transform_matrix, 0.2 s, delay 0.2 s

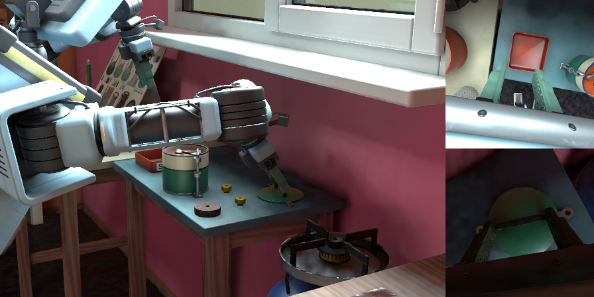R 663 -232 776, 49 -21 -85, -41 -91 -1, 70. L 554 175 968, 27 -5 -96, -17 -99 0, 38. Base. Camera -342 -1289 1255, 60 76 -26, 79 -62 1
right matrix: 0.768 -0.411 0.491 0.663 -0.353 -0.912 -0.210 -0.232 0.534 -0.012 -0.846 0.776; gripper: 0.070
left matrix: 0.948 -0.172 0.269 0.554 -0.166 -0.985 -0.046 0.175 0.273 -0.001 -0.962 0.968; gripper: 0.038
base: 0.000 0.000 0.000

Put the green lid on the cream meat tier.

right matrix: 0.772 -0.403 0.491 0.639 -0.346 -0.915 -0.207 -0.228 0.533 -0.010 -0.846 0.803; gripper: 0.060
left matrix: 0.948 -0.172 0.269 0.555 -0.166 -0.985 -0.046 0.175 0.273 -0.001 -0.962 0.968
